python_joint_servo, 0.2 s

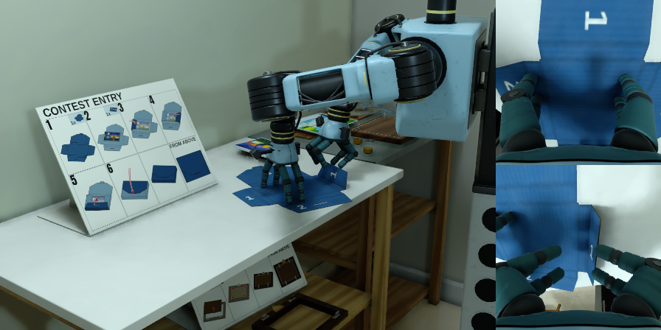R joints 91 57 -119 135 -117 60 33, 335 -142 822, 13 16 -98, -61 -76 -20, 39, tips 19 -28 112, 19 27 111, -19 26 110, -19 -28 112. L joints 79 13 -103 90 -102 74 41, 418 -11 793, 0 0 -100, 78 -63 0, 112, tips 19 66 131, 19 -66 131, -19 -67 131, -19 67 131. Torso joints 673. Base. Camera -154 1505 1394, 38 -87 -31, -92 -40 -1
right.servo_j([1.581, 0.999, -2.070, 2.362, -2.046, 1.054, 0.579])
right.gripper.move(0.039)
right.move_thumb(0.019, -0.028, 0.112)
right.move_index(0.019, 0.027, 0.111)
right.move_middle(-0.019, 0.026, 0.110)
right.move_ring(-0.019, -0.028, 0.112)
left.servo_j([1.371, 0.226, -1.804, 1.563, -1.775, 1.296, 0.708])
left.gripper.move(0.112)
left.move_thumb(0.019, 0.066, 0.131)
left.move_index(0.019, -0.066, 0.131)
left.move_middle(-0.019, -0.067, 0.131)
left.move_ring(-0.019, 0.067, 0.131)
torso.move(0.673)
base.move(0.000, 0.000, 0.000)

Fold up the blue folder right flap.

right.servo_j([1.578, 0.962, -2.050, 2.335, -2.030, 1.052, 0.589])
right.gripper.move(0.038)
right.move_index(0.019, 0.027, 0.112)
right.move_middle(-0.019, 0.027, 0.112)
left.servo_j([1.360, 0.222, -1.811, 1.553, -1.782, 1.285, 0.708])
left.gripper.move(0.102)
left.move_thumb(0.019, 0.065, 0.131)
left.move_index(0.019, -0.062, 0.132)
left.move_middle(-0.019, -0.061, 0.133)
left.move_ring(-0.019, 0.065, 0.132)
torso.move(0.672)
